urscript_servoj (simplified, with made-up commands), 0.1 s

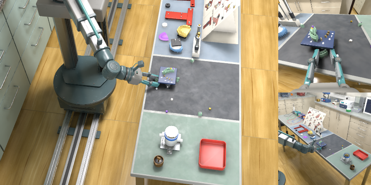R joints -37 73 65 61 70 -61 83, 457 535 879, -19 89 -43, 98 21 0, 32. Torso joints 661. Base. Camera 1635 642 2367, -59 -10 -80, -15 99 -1
servoj([-0.6378, 1.2669, 0.065, 0.061, 1.2285, -1.0637, 1.4507])
rq_move(169)
set_torso([0.661])
set_base([0.000, 0.000, 0.0000])

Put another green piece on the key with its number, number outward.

rq_move(193)
